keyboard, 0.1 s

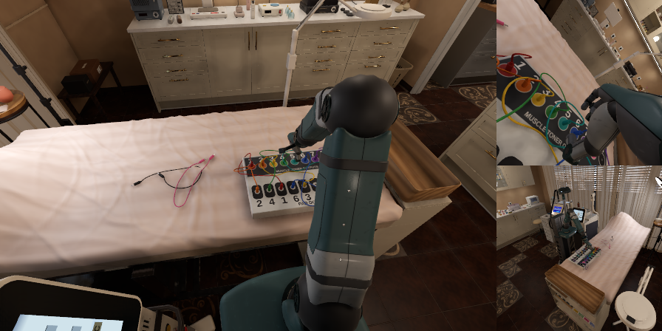R 192 653 636, 16 99 2, -11 0 99, 35, tips 15 12 111, 15 81 112, 6 44 74. Base. Head -12 49. Camera 798, 0 75 66, 100 0 0

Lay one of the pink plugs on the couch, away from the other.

> a22 w7 q3 l1 x1
